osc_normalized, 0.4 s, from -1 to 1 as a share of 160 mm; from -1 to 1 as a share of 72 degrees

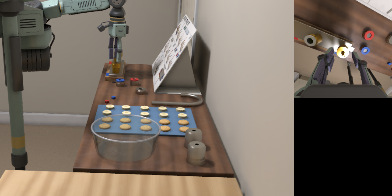R 652 107 103, 0 0 -100, -24 -97 0, 53. Base. Camera -377 -1419 558, 59 74 -33, 79 -61 5

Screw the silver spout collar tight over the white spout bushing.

[-0.016, -0.203, 0.189, 0.000, -0.002, 0.213, 0.00, 0.000, 0.000, 0.000]
